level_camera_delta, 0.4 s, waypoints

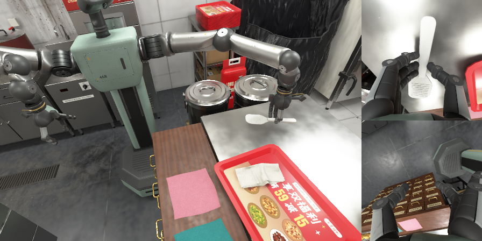R -584 548 568, 0 100 0, 7 0 100, 56, tips 0 -37 145, 23 101 131, 0 36 147, -23 101 130. L 387 669 694, 1 100 1, -20 1 -98, 15, tips 0 20 144, 23 -14 147, 0 -13 146, -23 -13 146. Camera 729, -7 67 73, 99 11 0

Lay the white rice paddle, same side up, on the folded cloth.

R500500500500500500501t500500500i500502499m500500499r500502499 L430487355486479499485t500485494i500507497m500508497r500506498
